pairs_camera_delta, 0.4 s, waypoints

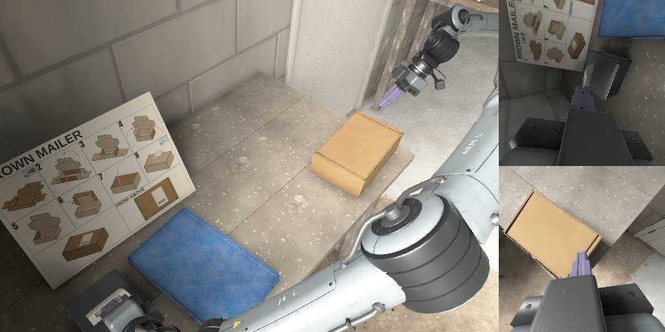R 403 -188 1139, -54 64 54, -12 -70 71, 0. L -243 255 674, -62 -3 78, 40 85 35, 0. Base. Camera 1630, 3 -67 -74

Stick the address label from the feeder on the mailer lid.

R: position x=+0 y=+0 z=+0 rotation rx=-0.4 ry=+0.1 rz=-0.2 grip=+1 | L: position x=+2 y=-17 z=-17 rotation rx=+0.6 ry=+0.8 rz=+0.1 grip=-1 | base forward=+0 left=+0 turn_left=+0.0
